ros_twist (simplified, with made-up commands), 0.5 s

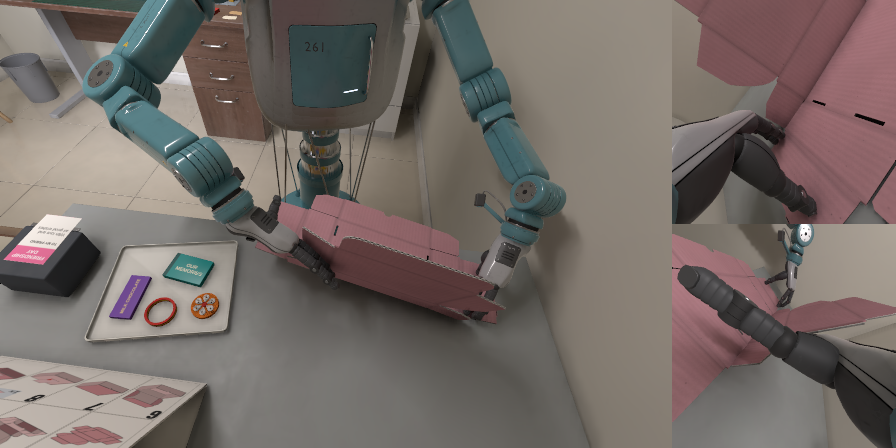R 595 -184 844, 27 -6 -96, 47 88 7, 96, tips 122 1 31, 26 140 101, 5 154 102. L 654 215 756, 3 -1 -100, -77 63 -3, 94, tips 15 8 124, 21 -101 126, 4 -102 126. Base. Camera 886 -166 1333, -61 17 -77, 21 98 5

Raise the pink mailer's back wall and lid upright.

right_twist: {linear: {x: -0.089, y: 0.104, z: 0.021}, angular: {x: 0.08, y: 0.12, z: 0.02}}
right_gripper: {position: 0.096}
right_thumb: {thumb_x: 0.000, thumb_y: 0.000, thumb_z: 0.000}
right_index: {index_x: 0.002, index_y: 0.012, index_z: -0.017}
right_middle: {middle_x: 0.000, middle_y: 0.000, middle_z: 0.000}
left_twist: {linear: {x: 0.000, y: 0.000, z: 0.000}, angular: {x: 0.00, y: 0.00, z: 0.00}}
left_gripper: {position: 0.092}
left_thumb: {thumb_x: 0.000, thumb_y: 0.000, thumb_z: 0.000}
left_index: {index_x: 0.000, index_y: 0.000, index_z: 0.000}
left_middle: {middle_x: 0.000, middle_y: 0.000, middle_z: 0.000}
cmd_vel: {linear: {x: 0.000, y: 0.000}, angular: {z: 0.000}}
